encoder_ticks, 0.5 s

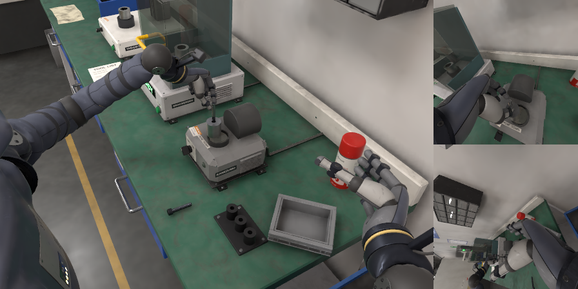R joints 51 36 -6 103 -91 71 -88, 566 -166 445, 0 100 8, 93 4 -38, 96, tips 15 -12 123, 21 106 124, 4 106 125, -13 107 122, -28 104 102. L joints 49 53 -24 110 43 -93 76, 594 335 238, 27 -32 -91, -76 -65 0, 8, tips 16 -31 123, 16 -63 125, 6 -43 74, -10 -40 66, -21 -39 59. Torso joints 707. Camera 201 -424 834, 36 66 -66, 88 -48 0
2625,2458,1984,3224,1007,2856,1049,96,15,-12,123,21,106,124,4,106,125,-13,107,122,-28,104,102,2602,2646,1770,3295,2533,991,2915,8,16,-31,123,16,-63,125,6,-43,74,-10,-40,66,-21,-39,59,707

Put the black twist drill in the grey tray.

2625,2458,1984,3225,1007,2856,1049,96,15,-12,123,21,106,124,4,106,125,-13,107,122,-28,104,102,2589,2642,1766,3295,2521,1004,2920,11,15,-28,124,15,-65,126,6,-43,75,-10,-40,67,-21,-39,59,707
